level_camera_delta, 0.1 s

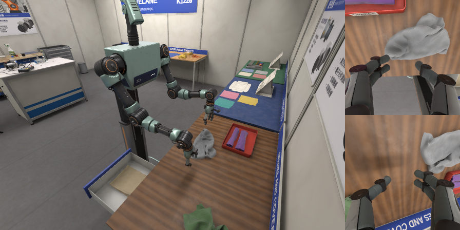R 115 779 668, 25 95 20, 46 -30 84, 50, tips 0 -34 146, 12 33 147, -12 33 147. L 272 713 1001, 1 100 0, -62 0 -78, 54, tips 0 36 145, 12 -35 147, -12 -35 147. Base. Camera 1716, -1 55 84, 100 2 0

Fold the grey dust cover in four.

R500500499500500500501t500500500i500500500m500500500 L499490490500500500501t500500500i500500500m500500500 B500500500
